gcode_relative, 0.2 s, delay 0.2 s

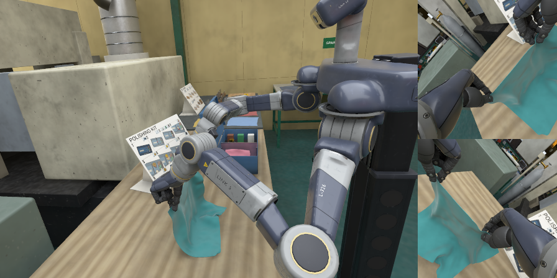R 531 27 186, 2 1 -100, 95 31 2, 0, tips 17 41 124, 21 56 126, 4 49 126, -12 47 122, -27 49 109. L 530 222 185, 2 -1 -100, -95 31 -2, 0, tips 14 -40 126, 17 -52 126, 6 -45 63, -10 -43 56, -22 -42 51. Base. Camera 299 776 603, 18 -92 -35, -98 -16 -8

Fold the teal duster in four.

T1 G91 G1 X13.8 Y-0.1 Z-12.4 A0.0 B0.0 C0.0 S0.4
T2 G91 G1 X13.6 Y-0.1 Z-12.5 A-0.1 B0.7 C-0.1 S0.0
